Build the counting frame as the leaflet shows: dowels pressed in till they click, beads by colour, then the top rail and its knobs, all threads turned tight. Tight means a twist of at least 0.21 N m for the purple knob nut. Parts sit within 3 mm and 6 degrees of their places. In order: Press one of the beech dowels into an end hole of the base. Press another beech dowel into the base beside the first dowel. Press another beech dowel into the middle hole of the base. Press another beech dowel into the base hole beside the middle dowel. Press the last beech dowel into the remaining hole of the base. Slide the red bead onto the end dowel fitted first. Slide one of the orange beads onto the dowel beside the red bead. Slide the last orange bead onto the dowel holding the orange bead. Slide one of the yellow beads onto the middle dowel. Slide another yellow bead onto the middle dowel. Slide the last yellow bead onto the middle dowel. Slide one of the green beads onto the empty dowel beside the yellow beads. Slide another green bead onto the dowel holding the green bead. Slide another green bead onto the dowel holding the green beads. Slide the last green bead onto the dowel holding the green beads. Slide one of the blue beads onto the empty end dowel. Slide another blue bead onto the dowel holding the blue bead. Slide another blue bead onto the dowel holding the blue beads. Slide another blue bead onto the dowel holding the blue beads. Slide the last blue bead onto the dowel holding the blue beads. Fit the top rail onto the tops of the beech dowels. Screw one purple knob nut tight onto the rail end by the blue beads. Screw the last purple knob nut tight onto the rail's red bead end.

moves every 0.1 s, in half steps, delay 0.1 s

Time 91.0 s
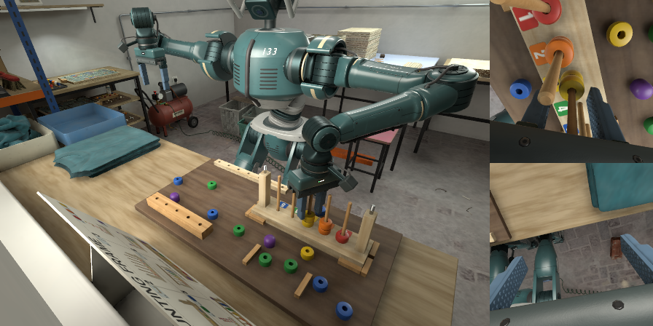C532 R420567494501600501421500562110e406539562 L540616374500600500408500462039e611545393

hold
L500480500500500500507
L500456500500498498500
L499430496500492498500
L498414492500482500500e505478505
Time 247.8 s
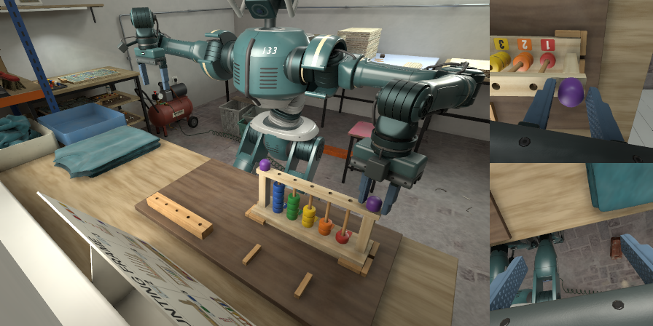C532 R420567494501600501421500562110e406539562 L566593354501600500573499432037e622547403

L500500500500382500500
L500500500498382500500
L500500500498382500500
L500500500500382500500
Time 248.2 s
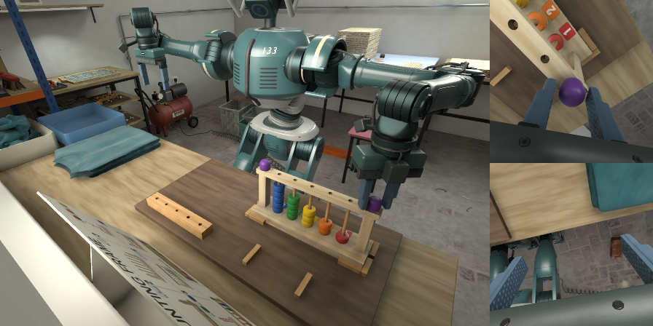C532 R420567494501600501421500562110e406539562 L566593354501600500598499522037e622547403

L500500500500382500500
L500500500500382500500
L500500500498384500500
L500500500498398500500
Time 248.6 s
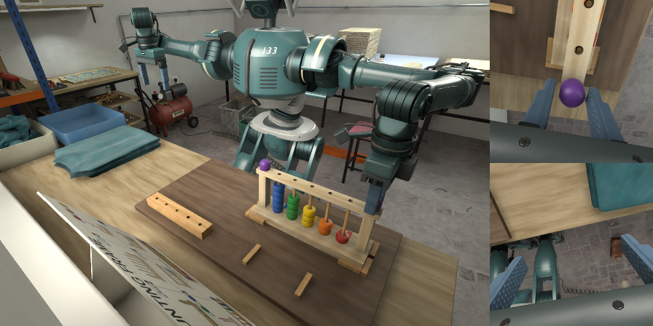C532 R420567494501600501421500562110e406539562 L566593354501600500547499588037e622547403

L500500500500418500488
L500500500500452500500
hold
hold
